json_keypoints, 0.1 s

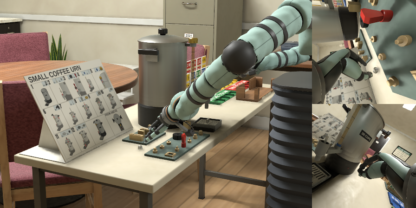R 451 -93 132, 38 38 -84, 86 18 47, 0, tips 11 37 105, 21 40 102, 3 42 103. L 502 375 43, 60 36 -71, -51 86 0, 13, tips 13 -21 105, 13 -58 105, 5 -36 62. Base. Camera -286 1744 548, 47 -85 -24, -88 -48 0
{"right": {"points": [405.0, -138.2, 233.1, 442.6, -95.0, 127.1, 459.8, -91.3, 136.6], "thumb": [10.9, 37.0, 104.5], "index": [20.6, 39.6, 101.9], "middle": [2.8, 41.5, 103.1]}, "left": {"points": [429.7, 331.8, 128.0, 493.8, 389.2, 42.7, 510.6, 360.8, 42.7], "thumb": [12.8, -21.4, 104.6], "index": [12.5, -57.6, 105.5], "middle": [5.5, -36.4, 62.2]}, "base": [0.0, 0.0, 0.000]}

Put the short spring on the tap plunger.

{"right": {"thumb": [10.7, 35.6, 104.3], "index": [21.0, 39.4, 101.1], "middle": [2.8, 41.0, 102.8]}, "left": {"points": [433.3, 333.8, 124.0, 497.6, 391.4, 38.9, 514.4, 363.1, 38.9], "thumb": [12.7, -21.5, 104.6], "index": [12.3, -58.1, 105.4], "middle": [5.4, -36.6, 62.0]}}
